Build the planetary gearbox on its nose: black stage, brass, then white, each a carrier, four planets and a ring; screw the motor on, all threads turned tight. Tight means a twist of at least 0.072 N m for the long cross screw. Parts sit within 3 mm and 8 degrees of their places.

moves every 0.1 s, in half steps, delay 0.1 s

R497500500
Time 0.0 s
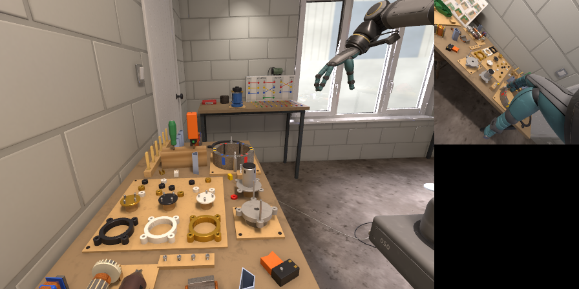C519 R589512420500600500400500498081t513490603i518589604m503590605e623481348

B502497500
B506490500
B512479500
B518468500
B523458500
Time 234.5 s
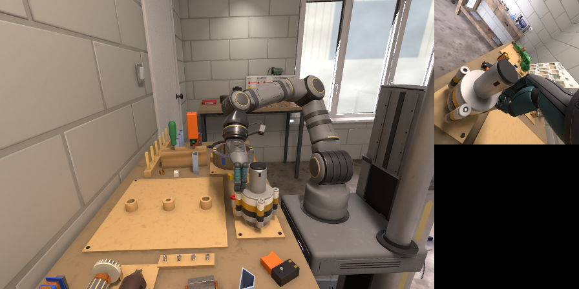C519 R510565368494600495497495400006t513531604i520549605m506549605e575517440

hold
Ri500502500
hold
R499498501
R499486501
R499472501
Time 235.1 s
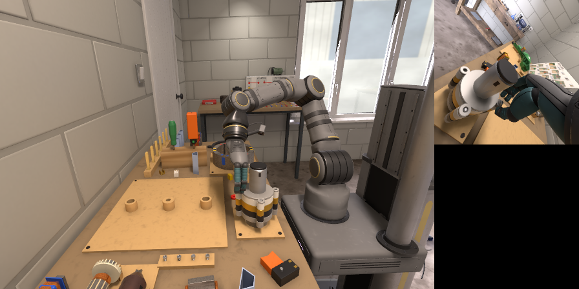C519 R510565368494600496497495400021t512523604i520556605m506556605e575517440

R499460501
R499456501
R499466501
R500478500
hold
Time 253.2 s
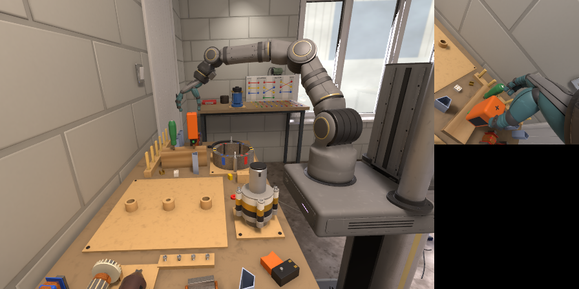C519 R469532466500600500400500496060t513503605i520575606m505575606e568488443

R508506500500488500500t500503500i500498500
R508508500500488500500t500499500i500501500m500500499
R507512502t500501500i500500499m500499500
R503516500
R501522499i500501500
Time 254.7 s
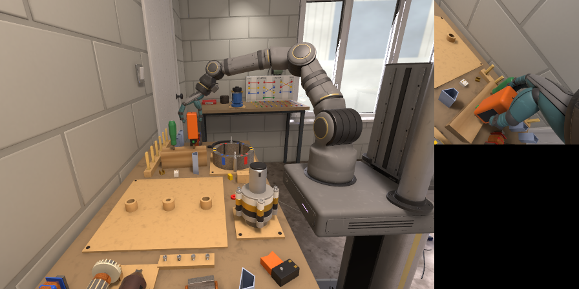C519 R471544467500600500400500490054t513505605i520572605m505572605e570491447

hold
hold
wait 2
Rt500503500i500495500m500495500
R499502499
Rt500503500i500495500m500495500
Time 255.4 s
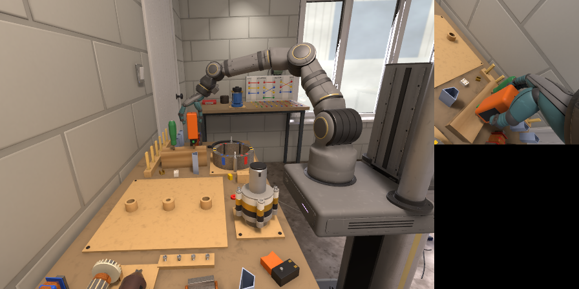C519 R471545467500600500400500490053t513506605i520572605m505571605e570491447

Rt500503500i500495500m500495500
Rt500503500i500495500m500495500
Rt500504500i500495500m500495500
Rt500504500i500495500m500495500
Rt499500500i500499500m500499500
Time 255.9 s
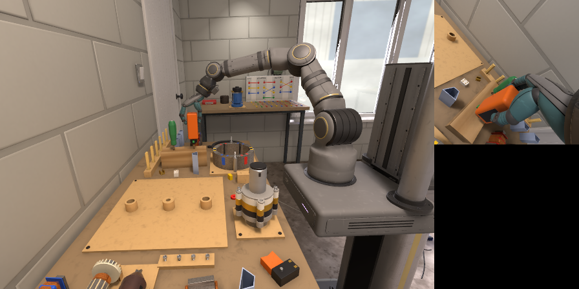C519 R471545466500600500400500490041t513510605i520564605m505564605e570491447

Rt501516497i499493498m500492497
Rt502533491i498485496m500485494
Rt504543483i498479494m499480492
R499496501m499480492
R499478501t505543482i498477493m499477491
R499456501
R500424500
R501396499
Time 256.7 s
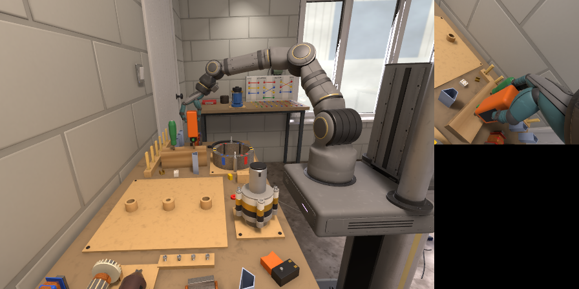C519 R471542467500600500400500490035t513514605i520562605m506562605e570491447

R500372497e487484474
R502360493500498500500e481488474
R507360478500486500500e478492477
R514372460500474500500
R525398433500460500500
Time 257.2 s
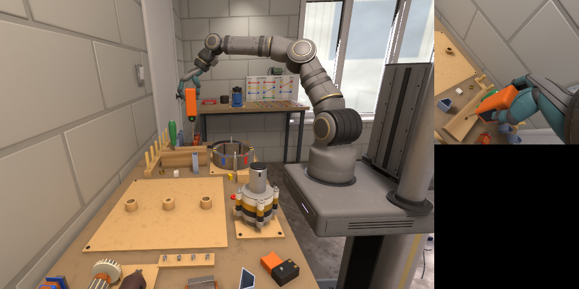C519 R471519465500600500401500487035t513514605i520562605m506561605e568488443

R533426412500454500500
R542456396500450500500
R544478386500448500500
R546494381500446500500
R546500379500446500500
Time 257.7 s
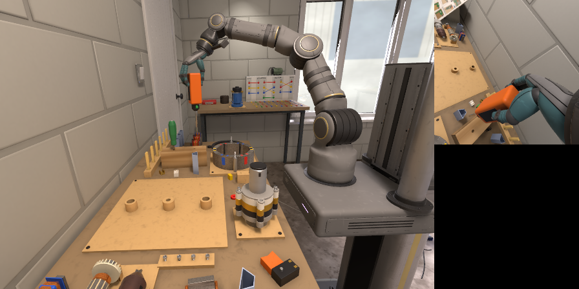C519 R478507448500600500409500458035t513514605i520562605m506561605e570485439

R546502379499446499500e538480476
R547502377499446499500
R547504377499448499500
R546504379499448499500
R546504379499448499500
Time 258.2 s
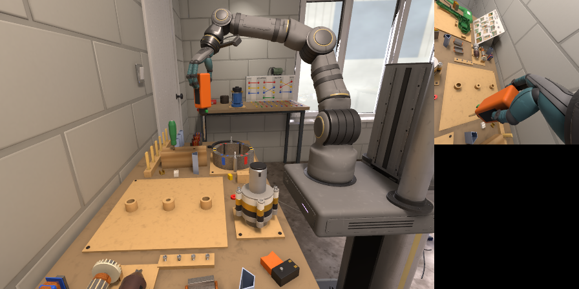C519 R487507425500600500430500429035t513513605i520562605m506561605e577481435

R546502379500446500500
R547502380500446500500
R547500380500446500500
R547500380499448499500
R546500379499448499500
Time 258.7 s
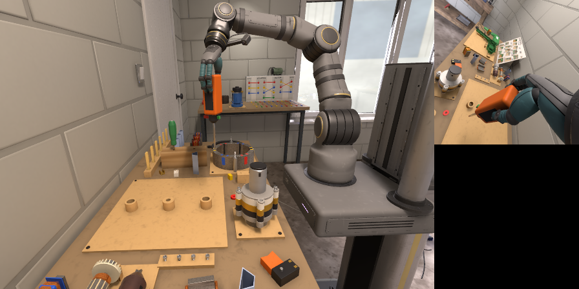C519 R496508402500600501459500409035t513514605i520562605m506561605e579480434

R546502381499448499500
R544500386500450500500
R541502394500454500500
R536504407500458500500
R530516426499466499500
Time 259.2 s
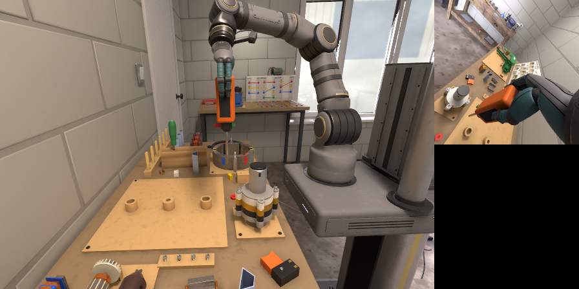C519 R504508381500600500488500401035t513514605i520562605m506561605e576480432

R522530444499472499500
R514538465
R508540482499490501500
R502528493
hold
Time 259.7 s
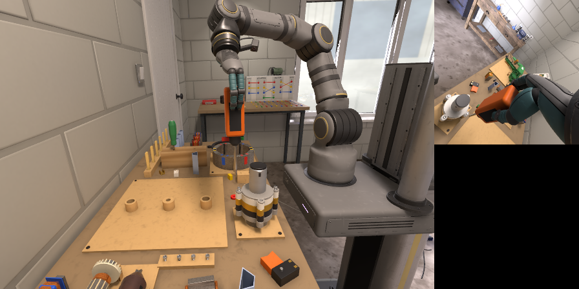C519 R508514370500600500505500400035t513514605i520562605m506561605e572480430

hold
hold
hold
R503504497
R507508493
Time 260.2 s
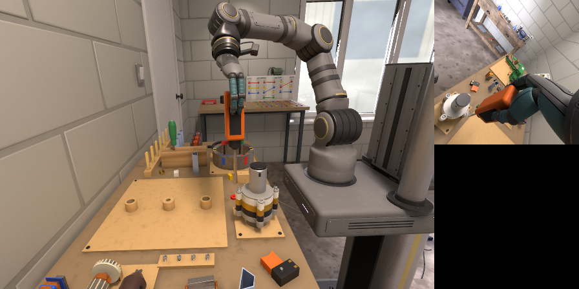C519 R508516370500600500506500400035t513514605i520562605m506561605e573480431

R510512490
R509512492
R506512495
R503512497
R501512499
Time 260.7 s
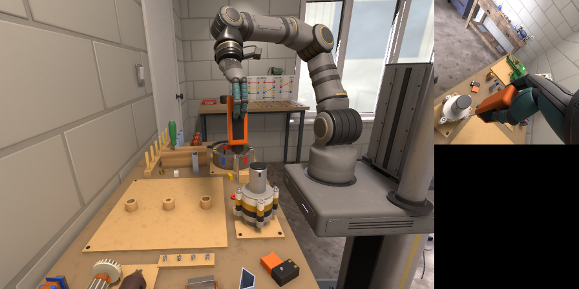C519 R510518368500600500506500400035t513514605i520562605m506561605e573480432

R500510500
R500510500
R500510500
hold
hold
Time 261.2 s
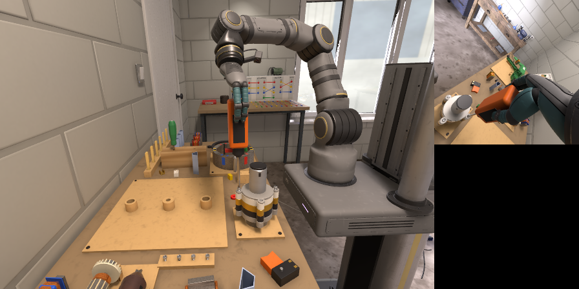C519 R510520368500600500506500400035t513514605i520562605m506561605e574480432

hold
hold
hold
hold
hold
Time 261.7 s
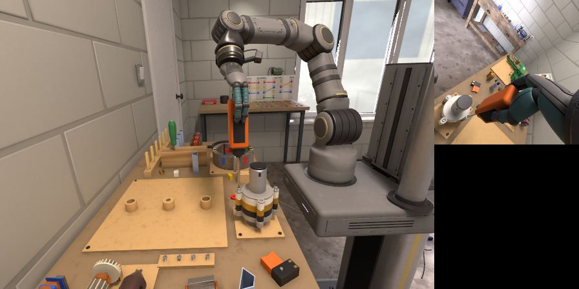C519 R510521368499600500506500400035t513514605i520562605m506561605e574480432

hold
R499508501
hold
hold
hold
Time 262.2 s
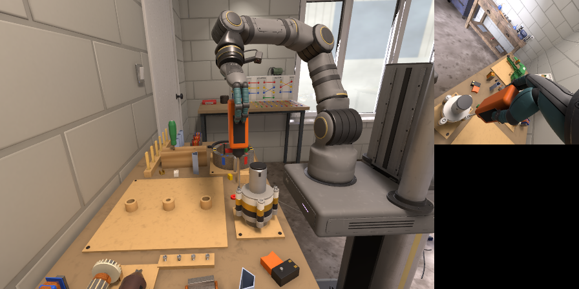C519 R510521368499600500506500400035t513514605i520562605m506561605e574480432

hold
hold
hold
hold
hold
